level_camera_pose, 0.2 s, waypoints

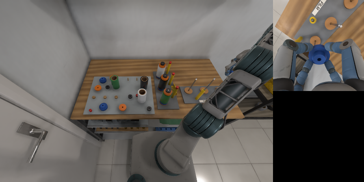R 606 489 475, 0 100 0, 6 0 100, 50, tips 0 -32 157, 35 0 157, 0 37 157, -34 0 157. Base. Head 2 55. Camera 686, 0 82 57, 100 0 0
R652622369500600500506500600050t500500500i500500500m500500500r500500500 B500500500 E500500

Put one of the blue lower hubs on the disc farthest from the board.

R658625369500600500504500600036t500513496i482502493m500480493r519502493
